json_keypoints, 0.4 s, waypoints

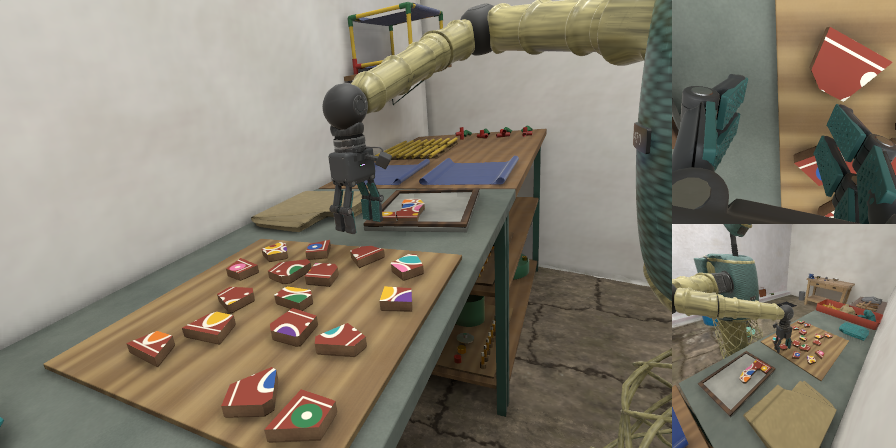R 638 -192 75, 0 0 -100, 41 91 0, 69. Base. Camera 328 579 344, 41 -86 -31, -91 -38 -13
{"arm": {"points": [637.9, -191.8, 194.9, 619.4, -232.9, 75.1, 656.0, -151.4, 74.8]}, "base": [0.0, 0.0, 0.000]}

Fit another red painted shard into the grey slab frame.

{"arm": {"points": [656.2, -65.3, 184.6, 651.3, -110.1, 64.8, 660.5, -21.2, 64.5]}, "base": [0.1, 0.0, 0.000]}
